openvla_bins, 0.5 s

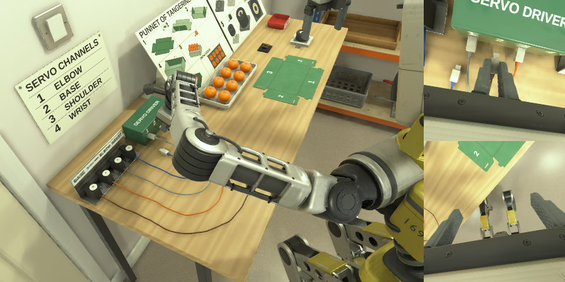R 322 -323 895, 4 69 72, 89 -35 29, 110. L -145 -47 970, -34 50 80, 45 -66 60, 13. Base. Camera 711, -4 -69 -72

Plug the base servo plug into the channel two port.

128 128 128 128 128 128 255 126 131 132 128 128 128 0 128 128 128
